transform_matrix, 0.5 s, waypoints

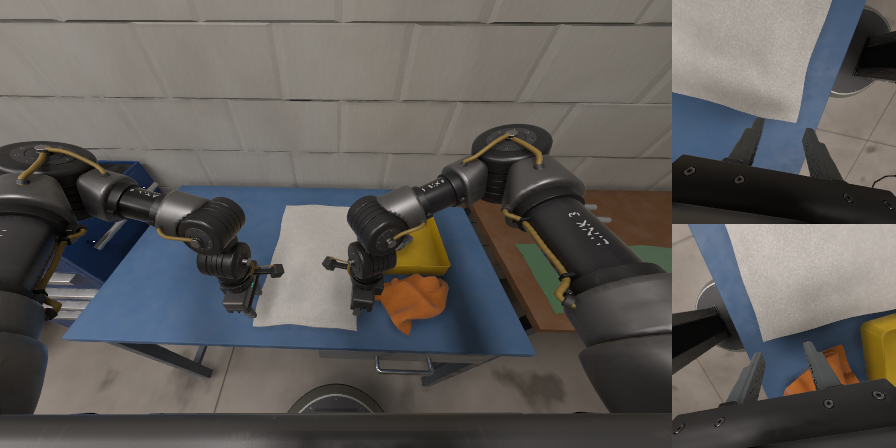R 373 -57 945, 0 6 -100, 99 -12 0, 50. L 370 213 940, 0 0 -100, -100 2 0, 50. Base. Head 0 48. Camera 130 0 1514, 67 0 -74, 0 -100 0
right matrix: 0.120 0.993 0.003 0.373 0.991 -0.120 0.055 -0.057 0.055 -0.004 -0.998 0.945; gripper: 0.050
left matrix: -0.017 -1.000 -0.001 0.370 -1.000 0.017 -0.001 0.213 0.001 0.001 -1.000 0.940; gripper: 0.050
base: 0.000 0.000 0.000
head: -0.002 0.837

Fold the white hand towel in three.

right matrix: 0.028 1.000 0.006 0.358 1.000 -0.028 0.000 -0.045 0.000 0.006 -1.000 0.939
left matrix: -0.017 -1.000 0.000 0.370 -1.000 0.017 -0.002 0.213 0.002 0.000 -1.000 0.941
